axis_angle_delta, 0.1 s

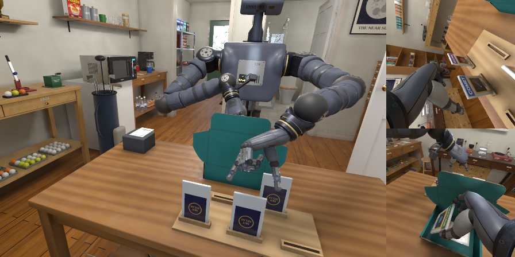R 411 26 195, 1 50 -86, 100 -3 0, 52, tips 15 1 124, 15 90 125, 6 45 63, -10 43 56, -22 42 51. L 730 56 183, 50 -2 -86, 2 100 0, 70, tips 15 11 123, 15 -104 124, 6 -44 74, -10 -40 66, -21 -39 60. Base. Camera 1193 31 477, -90 -26 -35, -28 96 3

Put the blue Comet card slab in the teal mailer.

right position: 0.2 0.0 -1.3; gripper: 3.7; thumb: 0.1 2.1 0.0; index: 0.1 -1.9 0.0; middle: 0.0 0.0 0.0; ring: 0.0 0.0 0.0; little: 0.1 -0.1 0.1
left position: 0.0 0.0 0.0; rotation: 0.94 0.27 0.22 0.1; gripper: 7.0; thumb: 0.0 0.0 0.0; index: 0.0 0.0 0.0; middle: 0.0 0.0 0.0; ring: 0.0 0.0 0.0; little: 0.0 0.0 0.0
base: 0.0 0.0 0.0
